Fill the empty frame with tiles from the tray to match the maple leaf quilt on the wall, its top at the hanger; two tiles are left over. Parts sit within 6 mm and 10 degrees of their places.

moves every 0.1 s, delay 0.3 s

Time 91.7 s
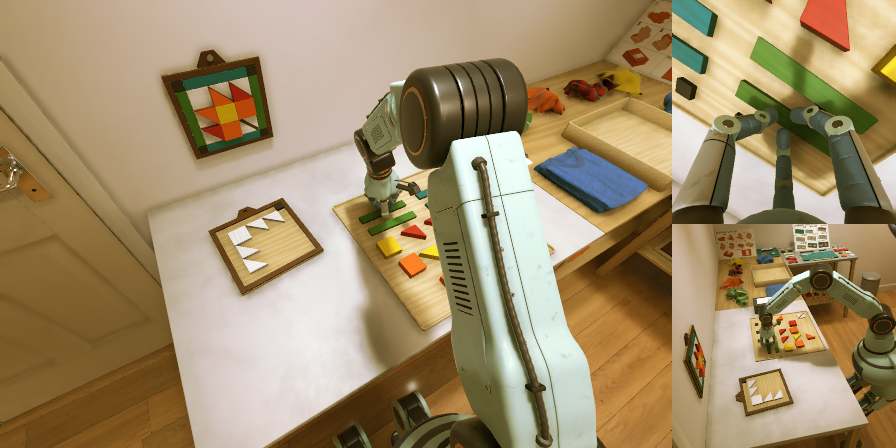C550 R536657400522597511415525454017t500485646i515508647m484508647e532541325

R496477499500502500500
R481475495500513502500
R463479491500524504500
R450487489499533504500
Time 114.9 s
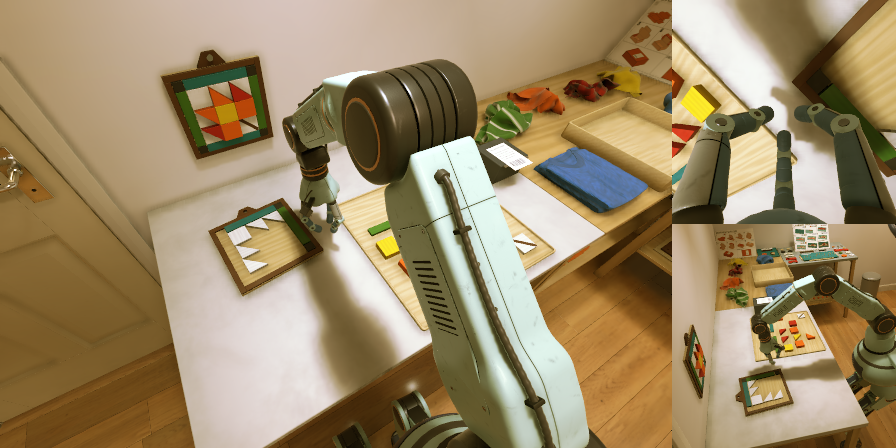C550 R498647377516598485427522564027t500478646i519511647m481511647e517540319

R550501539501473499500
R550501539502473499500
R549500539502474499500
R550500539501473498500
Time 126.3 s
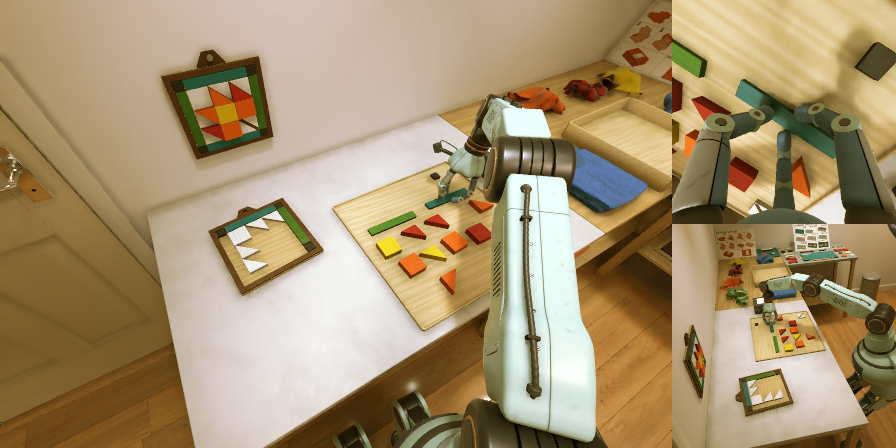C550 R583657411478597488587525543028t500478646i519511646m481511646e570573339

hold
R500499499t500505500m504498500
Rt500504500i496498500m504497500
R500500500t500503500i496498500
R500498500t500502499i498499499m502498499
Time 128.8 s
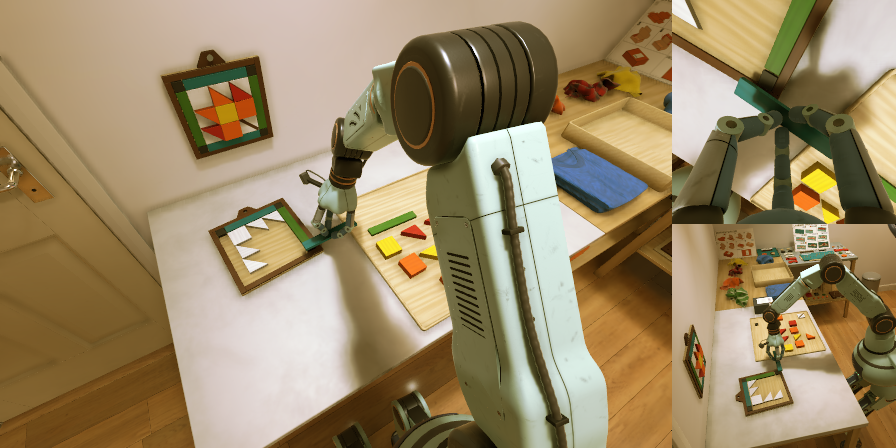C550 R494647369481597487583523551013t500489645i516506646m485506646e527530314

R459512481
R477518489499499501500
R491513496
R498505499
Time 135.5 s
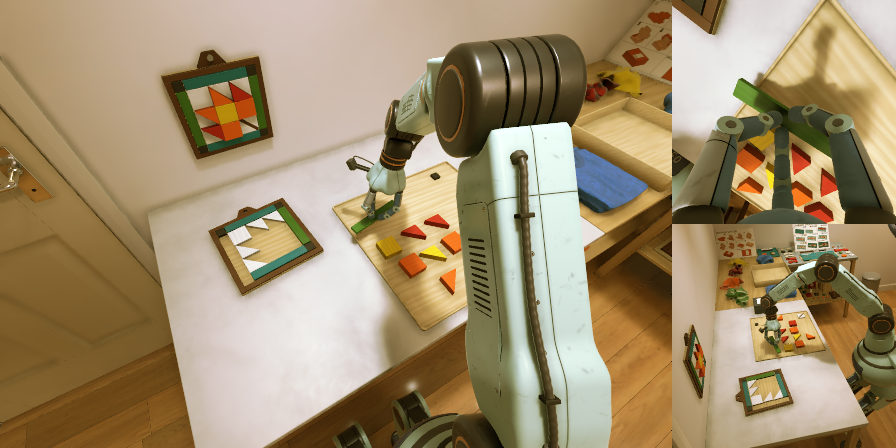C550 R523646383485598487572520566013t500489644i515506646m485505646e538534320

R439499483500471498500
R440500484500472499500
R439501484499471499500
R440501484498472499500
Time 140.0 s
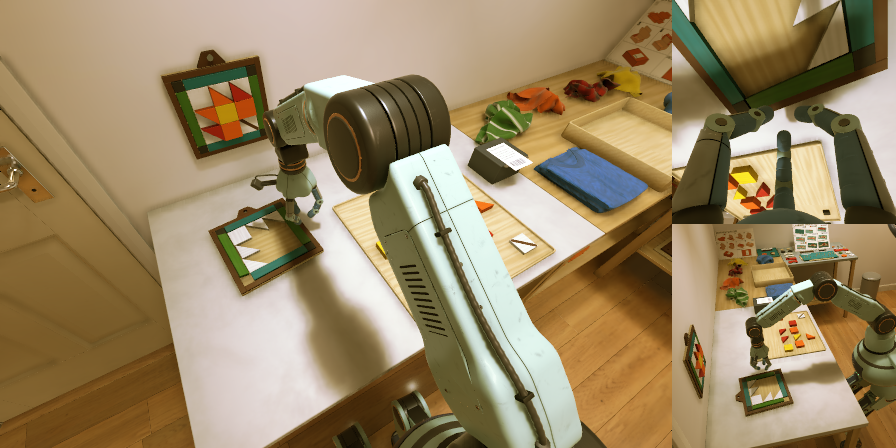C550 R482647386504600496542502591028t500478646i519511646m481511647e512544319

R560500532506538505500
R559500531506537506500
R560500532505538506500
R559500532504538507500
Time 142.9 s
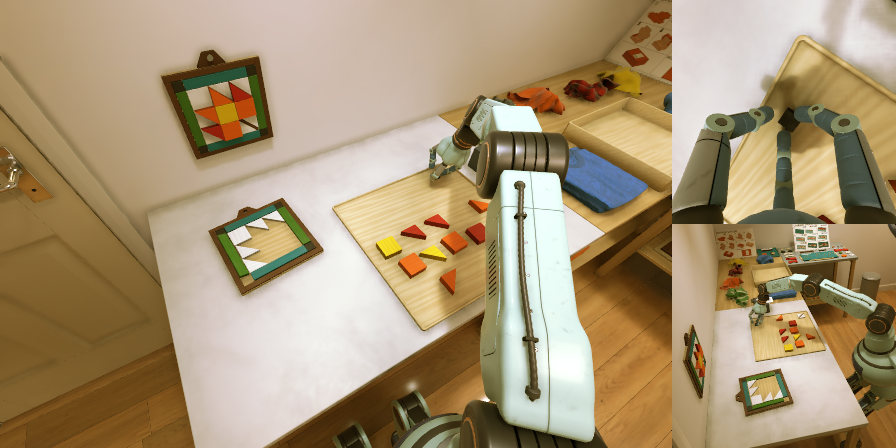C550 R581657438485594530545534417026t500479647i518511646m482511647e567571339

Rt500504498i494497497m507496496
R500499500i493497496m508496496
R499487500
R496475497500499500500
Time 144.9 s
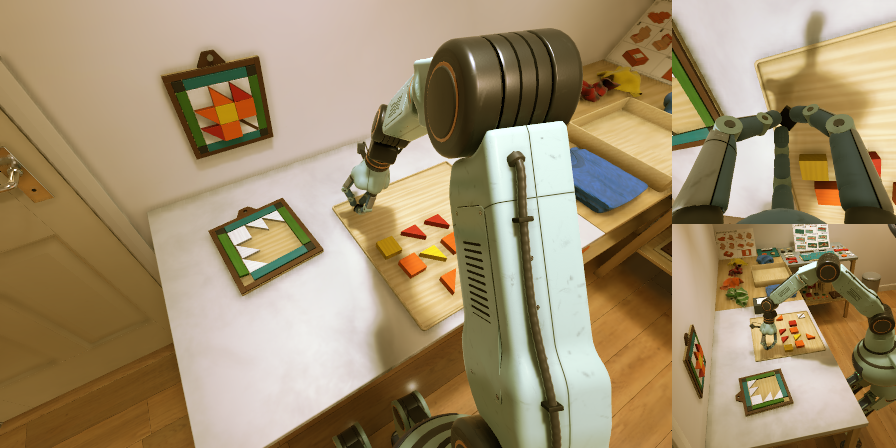C550 R513646390479598506595522478014t500488645i516507646m486505646e534532318

R445500462498480503500
R445501461498480504500
R444501461498480504500
R446500462499480504500
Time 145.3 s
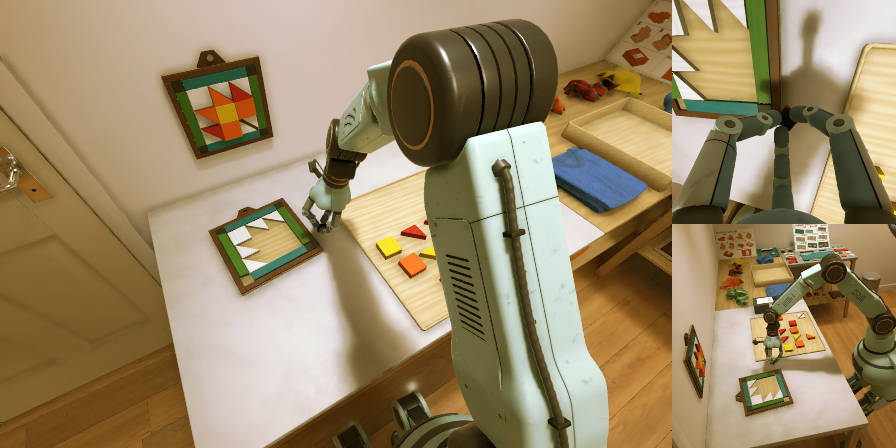C550 R489646373476597497597524507014t500488645i516507646m486505646e525529312

R445501462499480505500
R449504465499482505500
R463512475499487504500
R478519485499492503500
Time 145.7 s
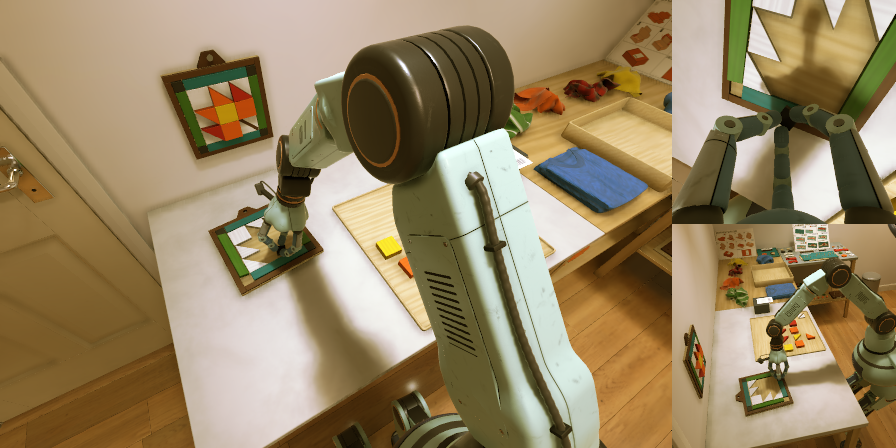C550 R464647356474596488589528535014t500488645i516507646m486505646e515530308

R491514494
R498505499500499501500
hold
hold
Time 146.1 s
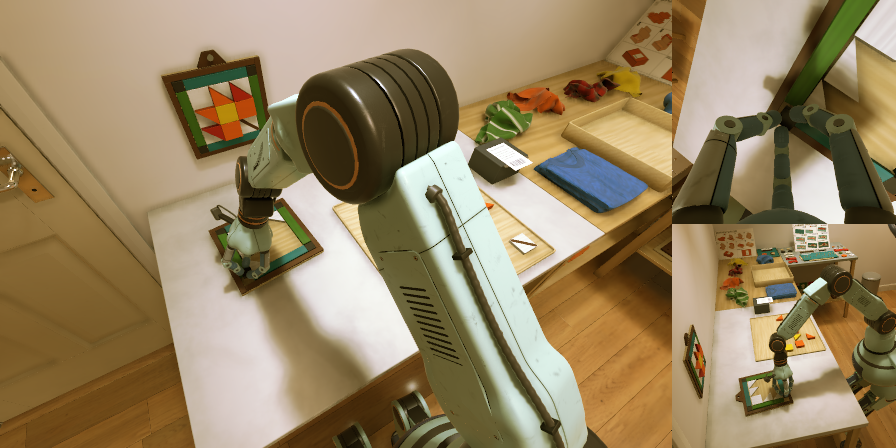C550 R448651345473594481578533553014t500488645i516507646m486505646e507534307

R500500500
hold
R500501498
R500503497
R500504497
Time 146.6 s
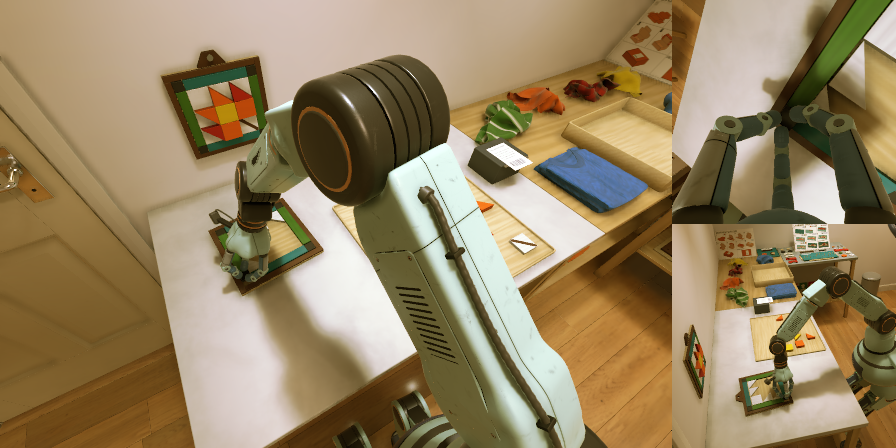C550 R447653344472594481578534553014t500488645i516507646m486505646e506534307

R500504499
R500502502
R500501503
R501501502
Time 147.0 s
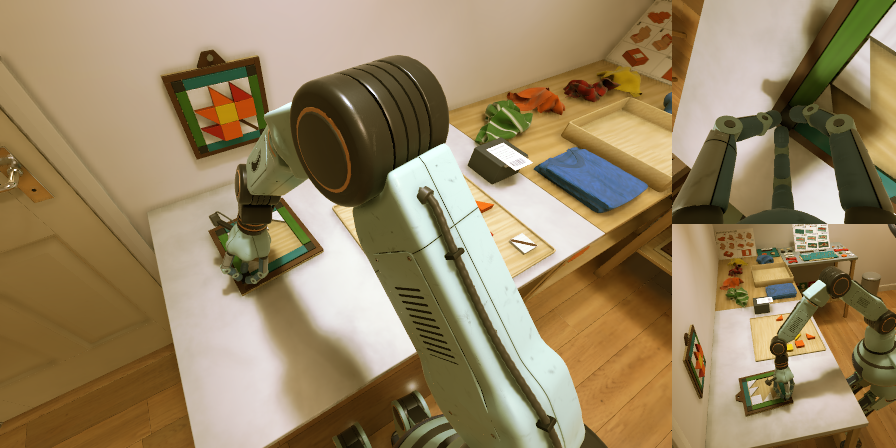C550 R447654343472594481578534553014t500488645i516507646m486505646e506535307

R500502501
R500502500
R500501499
R500501499
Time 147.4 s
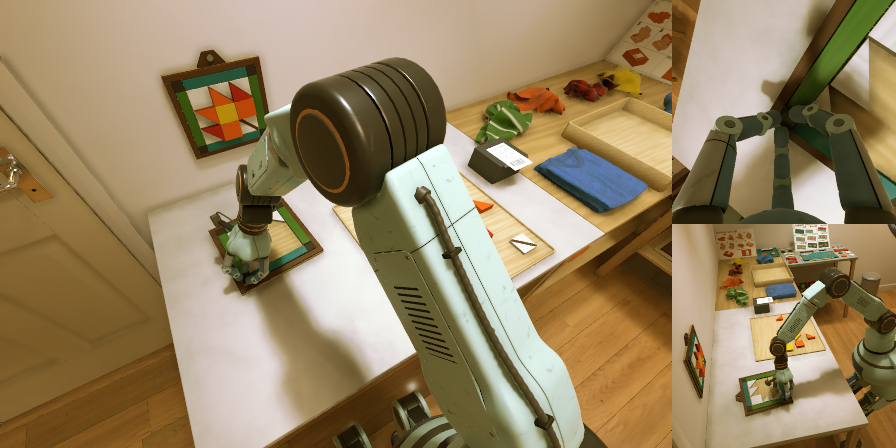C550 R447654344472594481578534553013t500488645i516506646m486504646e506535308

hold
hold
hold
R499500499i494499498m507500497
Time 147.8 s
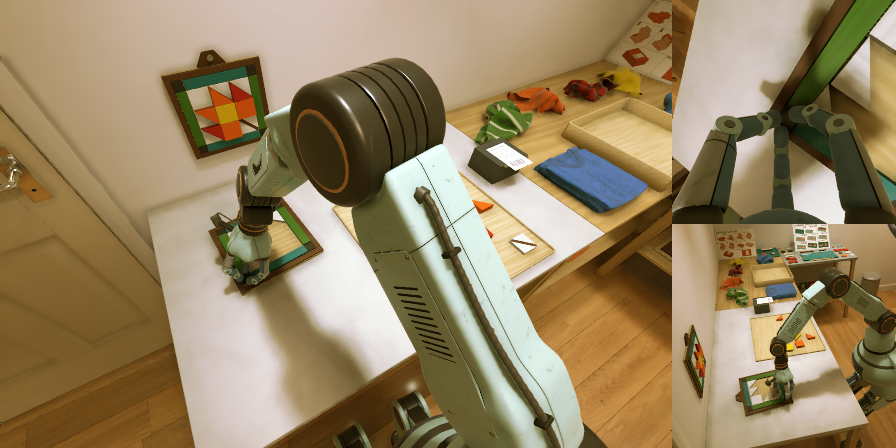C550 R447655344472594481578534553013t500488645i516506646m485504646e506535308

R497500498t500497501i497501499m503502499
Rt500494502i500503500m499504500
Rt500493502i501503501m498505501
Ri501503500m498505500
Rm498503500
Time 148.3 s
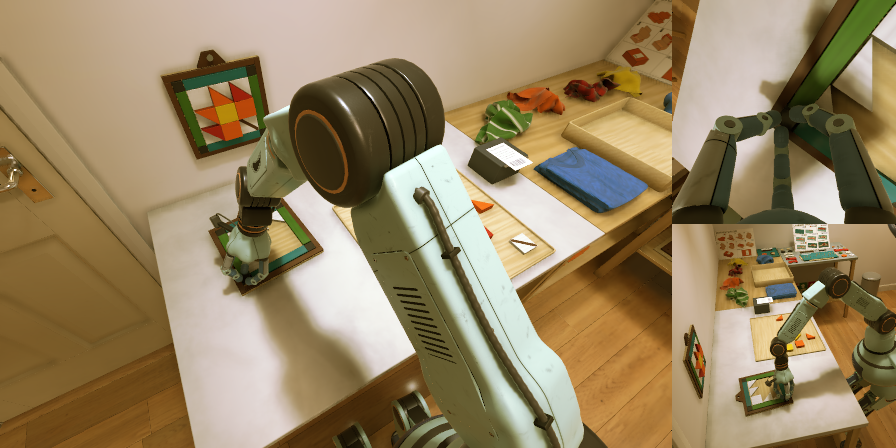C550 R447655344472594481578534553014t500487645i516506646m486505646e505535308

R501497500t500494500i505503500m495503500
R503486501t500483500i515508500m485508500
R510476502
R530480504500501499500i510506500
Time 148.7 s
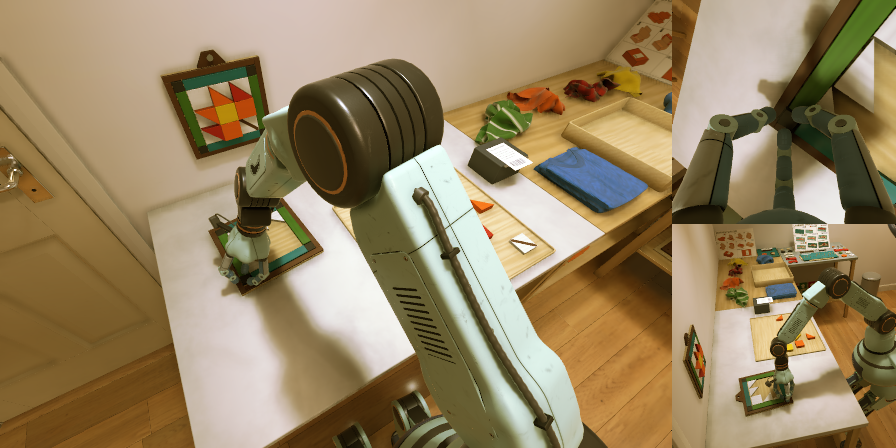C550 R447655343472594481578534553022t500481647i517510646m484510646e505535308

R552490507
R563496510500500499500
R566499511500500498500
R566501510500501498500
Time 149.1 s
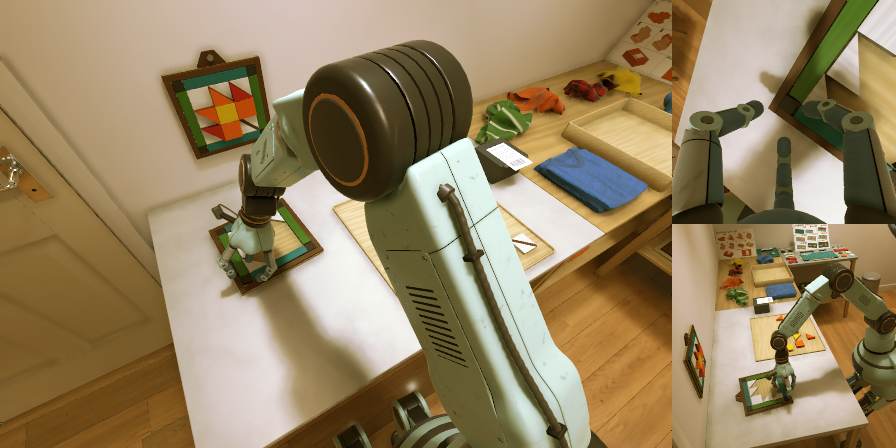C550 R453648344472594481578533553053t500465647i530517646m470517646e511530305

R566501510501501498500
R566500510
R567500510500501498500
R566501510500501498500
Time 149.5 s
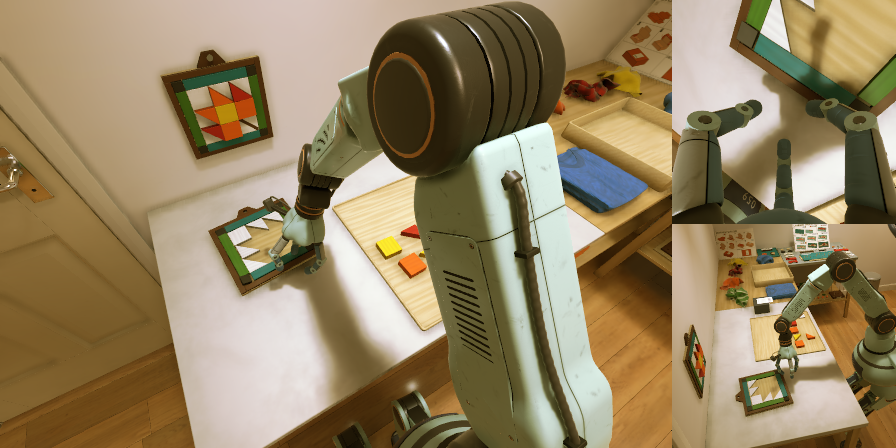C550 R480647348473595482579532552056t500464647i531518646m469518646e523524305

R567501510
R566501510501500498500
R566501510501501498500
R567500511
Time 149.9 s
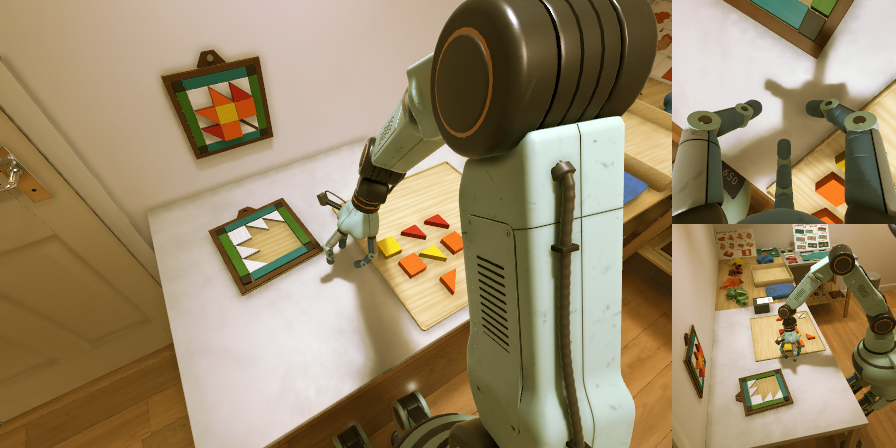C550 R509646352474595483580531551056t500464647i531518646m469518646e534522305

R568500511500501497500
R567501511
R567501510501500498500
R567501511501500498500
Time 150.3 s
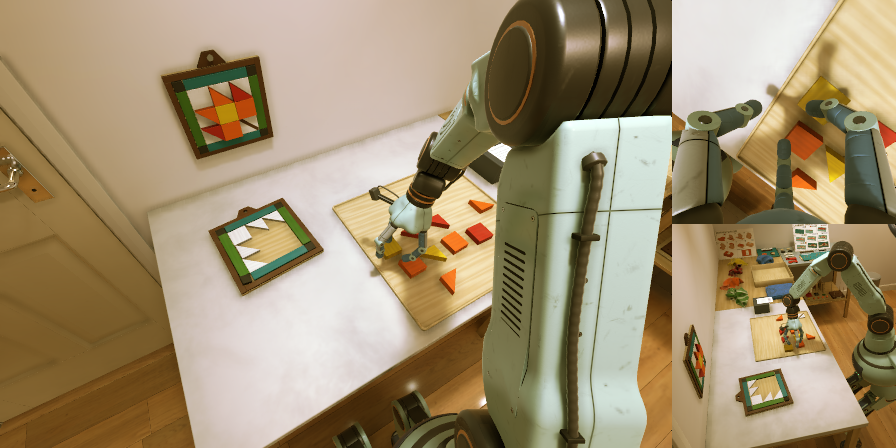C550 R537646356475595484581530550056t500464647i531518646m469518646e545522308

R566501510501501498500
R566501510500501498500
R566500510500501498500
R566500511501501498500
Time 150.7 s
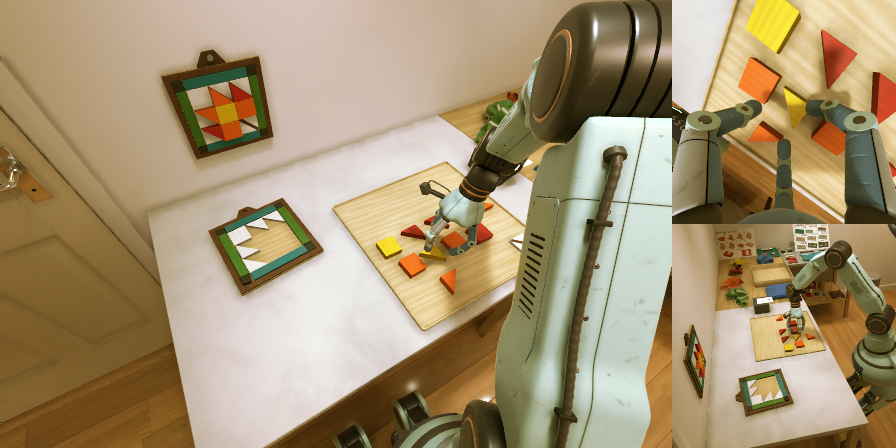C550 R566646360477596485582528550056t500464647i531518646m469518646e556526312

R566501511
R566502510501500498500
R561503509
R544510507500501498500
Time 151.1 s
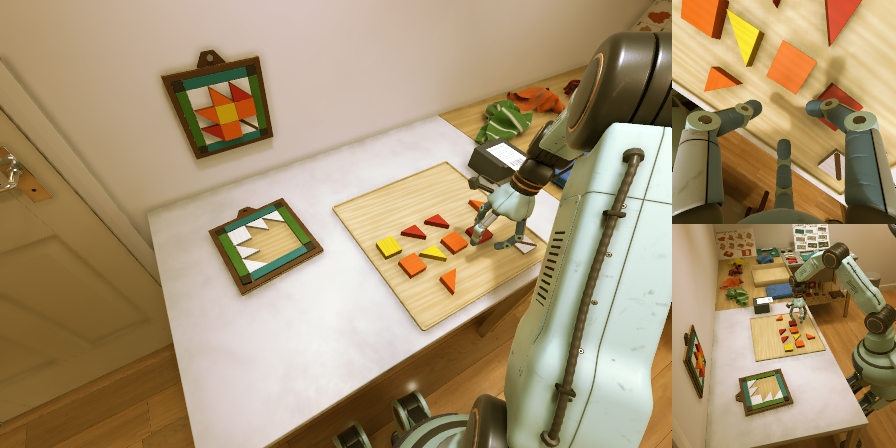C550 R595646364478597486583526549056t500464647i531518646m469518646e570532315

R527517504
R511513502501500499500
R503505501
hold
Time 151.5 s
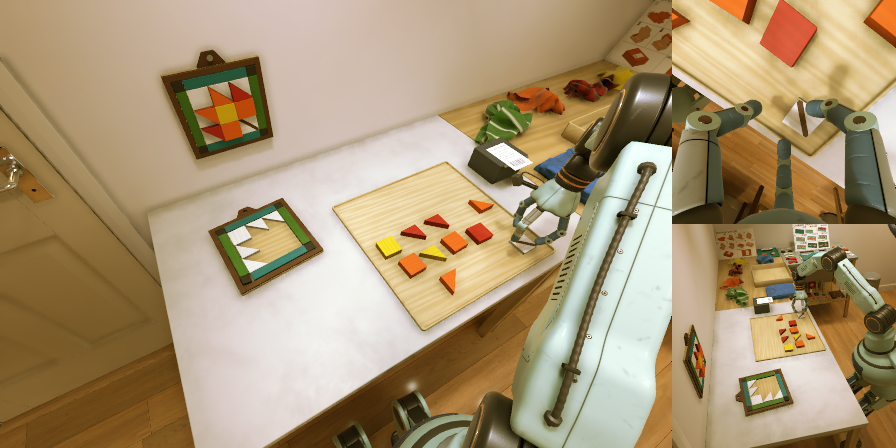C550 R620648368479597487584525548056t500464647i531518646m469518646e584543319

hold
R498503500500501500500
R496507499
R497511499
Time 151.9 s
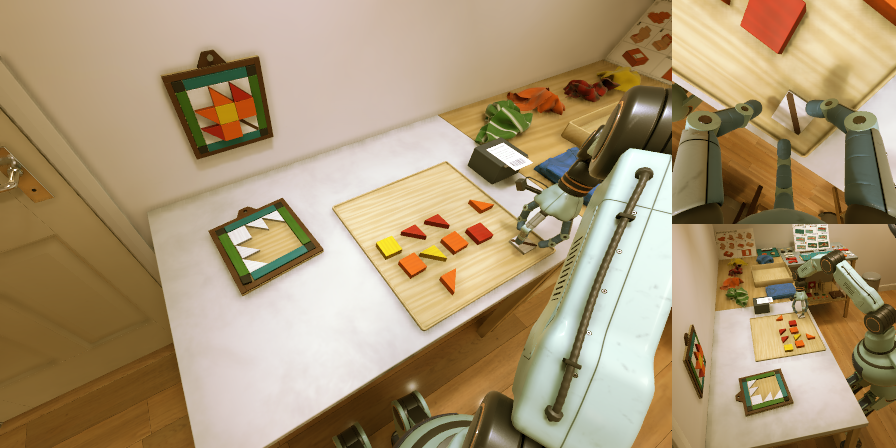C550 R623652368480597488584524548056t500464647i531518646m469518646e587546320

R499512499
R500508500
hold
hold
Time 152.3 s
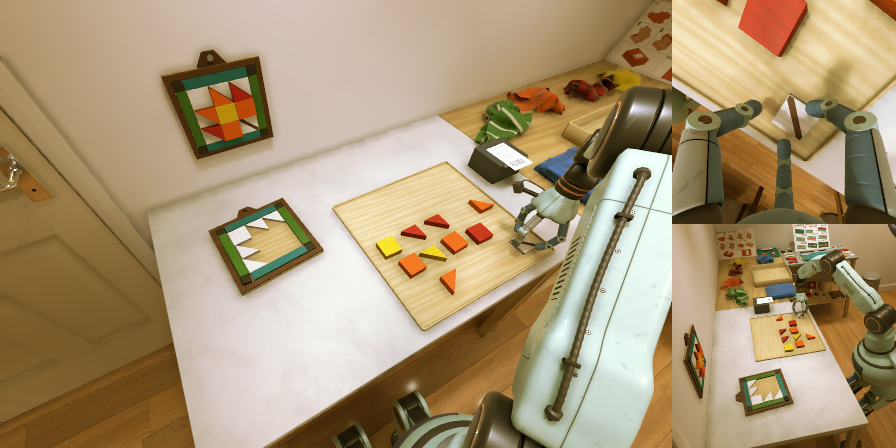C550 R622654368479597488585524548056t500464647i531518646m469518646e586546320

R499500500
Rt500505500i496498500m504498500
hold
Rt500505500i496498500m504498500
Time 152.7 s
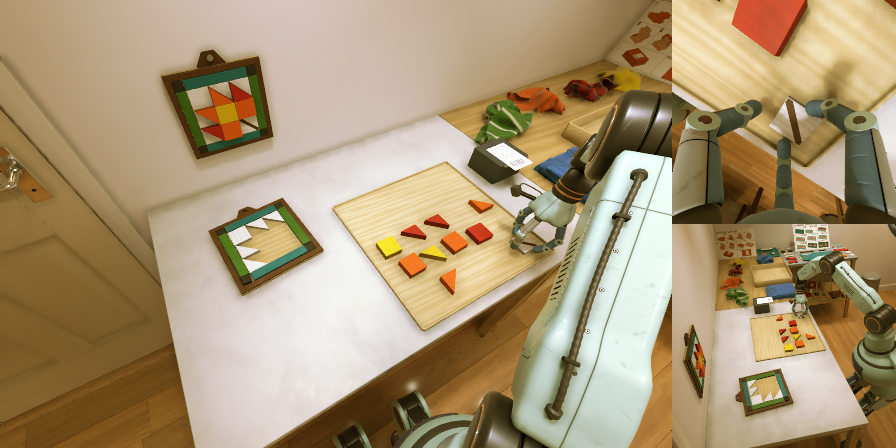C550 R622656368479597488585524548056t500464647i531518646m469518646e587547321

Rt500505500i496498500m504498500
Rt500501500i499499500m501499500
R500501500t500503499i495497499m505497499
R500499500t500504499i493496498m507496498
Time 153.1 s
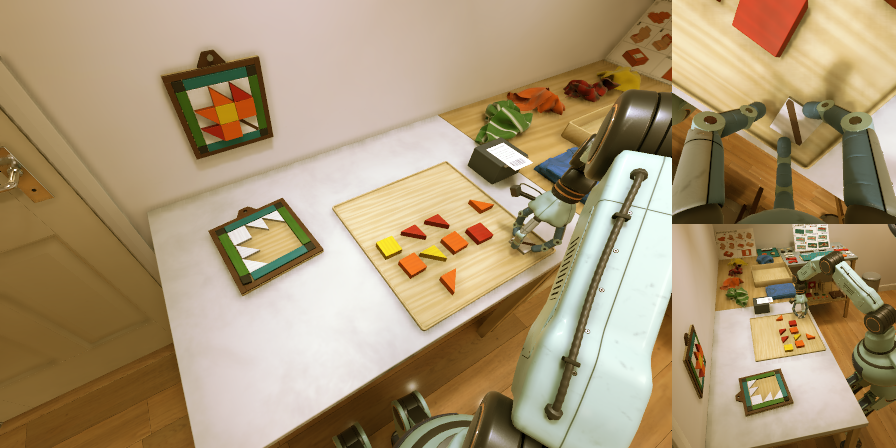C550 R621657368479597488585524548047t500469647i528516646m472516646e587547321

R499488500t500504499
R496477500t500502499
R479476500
R459482500
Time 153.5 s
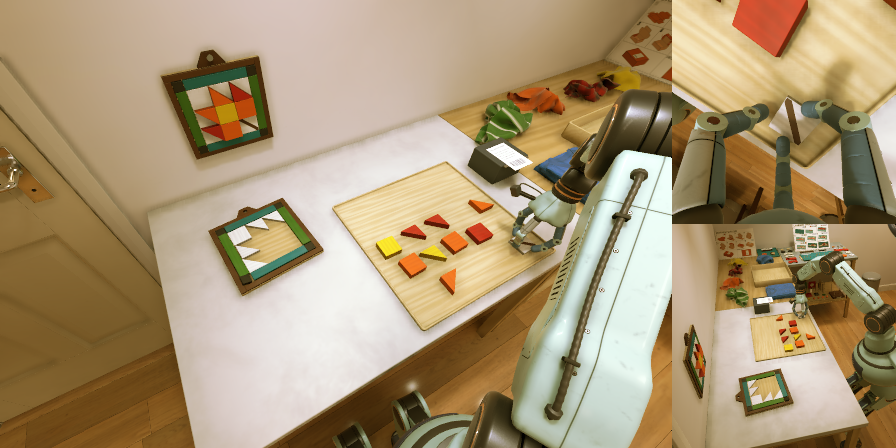C550 R621656368479597488585524548043t500473646i527514647m472514647e587547321

R445491500499499500500
R438496500i493499498
R436499500500499501500
R435500500500499501500
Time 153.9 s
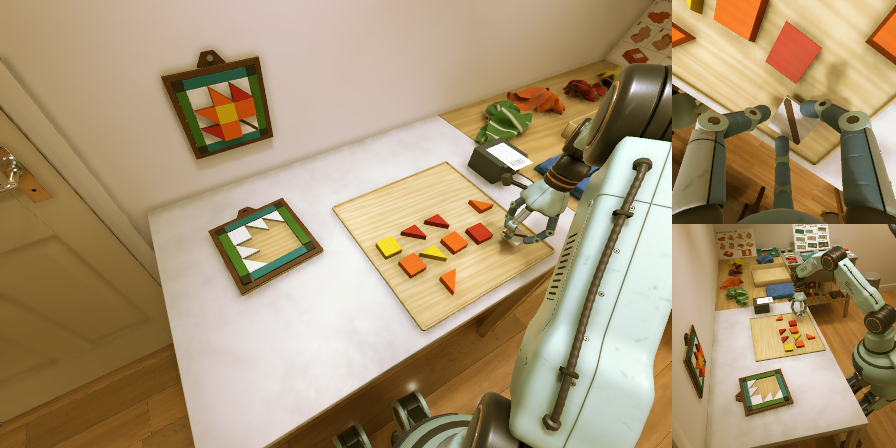C550 R609647368480597488585523548042t500474645i527513647m472513647e580539318

R435500500
R436500500500499501500
R435500500m507499498
R435500500500499500500
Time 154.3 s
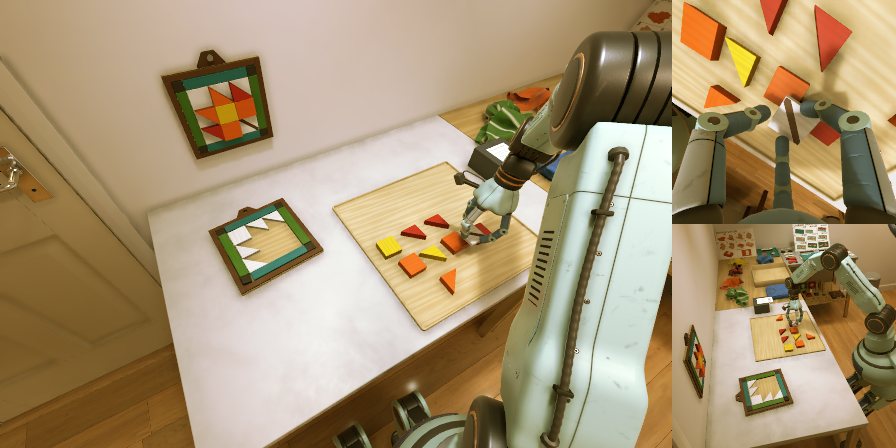C550 R582647369480597487584524549042t500474645i527513647m472513647e565532316

R437500500500499500500
R437500500500499501500
R435499500500499501500
R437499500500499501500
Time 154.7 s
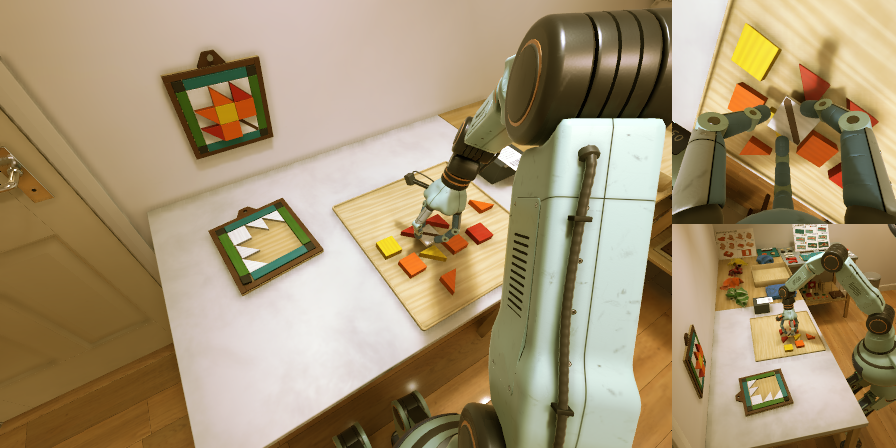C550 R554647369481597487583523550042t500474645i527513647m472513647e552528314

R436500500500499501500
R435500500500499501500
R437500500500499501500
R437500500500499501500
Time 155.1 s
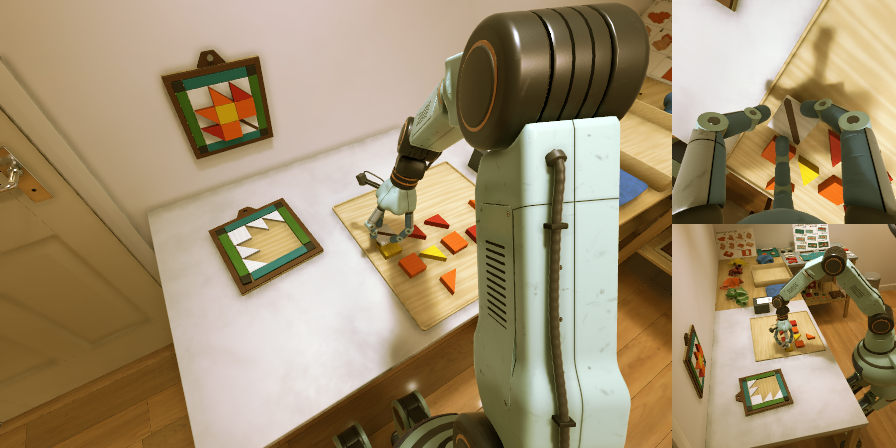C550 R526647369481597487582523552042t500474645i527513647m472513647e540527313

R436500500500499501500
R436500500500499501500
R437500501500499501500
R441503501500499501500
